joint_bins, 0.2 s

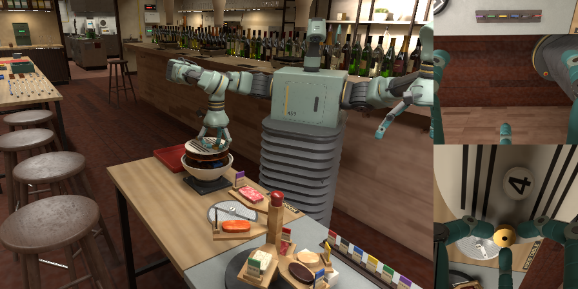R joints 110 53 -102 123 -111 105 81, 406 -243 960, 0 0 -100, -69 72 0, 33, tips 0 -24 132, 21 12 132, -21 12 132. L joints 127 44 -108 70 -119 135 -115, 527 364 1141, 0 0 -100, 0 -100 0, 142, tips 0 82 147, 71 -41 147, -71 -41 147. Torso joints 305. Base. Camera 1375 259 1411, -82 -43 -37, -46 89 0

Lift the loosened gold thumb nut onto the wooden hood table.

119 129 138 128 121 135 210 43 128 129 128 128 128 128 129 128 128 128 128 128 128 128 128 128 255 128 128 128 128 128 128 128 128 128 128 128 128 128
